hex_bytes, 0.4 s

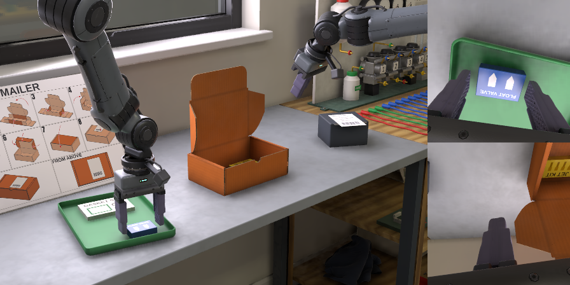R 220 453 1742, -32 87 38, -68 7 -73, 0. L -165 630 1306, 0 100 0, -88 0 -48, 75. Base. Camera 659, 0 32 95, 100 1 0

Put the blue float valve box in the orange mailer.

800800800800800800FF37FE7FC8647FE80580B3C9800800800
